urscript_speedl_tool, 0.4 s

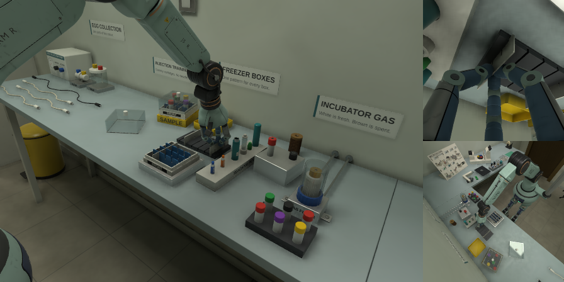R 38 428 795, 19 95 24, -78 0 62, 0, tips 0 -8 146, 6 4 146, -5 4 146. Base. Camera 469, 2 47 88, 100 -4 0

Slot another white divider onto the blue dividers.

speedl(in_tool([-0.020, 0.001, -0.061, 0.00, 0.00, 0.00]), a=5)
rq_move(174)
set_thumb([0.000, 0.018, -0.018])
set_index([-0.019, -0.011, -0.032])
set_middle([0.020, -0.011, -0.034])
set_base([0.000, 0.000, 0.000])
